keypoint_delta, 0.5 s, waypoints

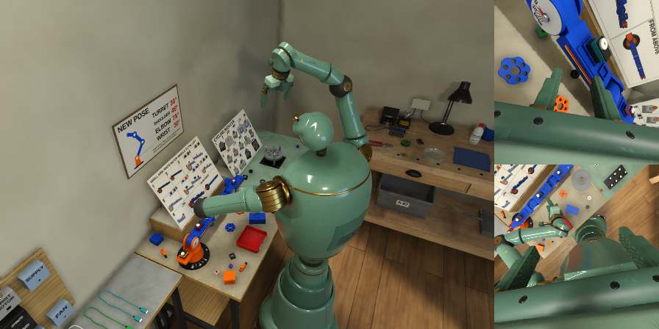R 109 637 1236, -11 98 16, 83 0 56, 110. L -92 1208 1219, -65 65 39, -8 -57 82, 41. Base. Camera 1354, -1 62 79, 100 1 0

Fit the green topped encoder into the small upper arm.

R500500500 L487577432513493517449440509 B500500500
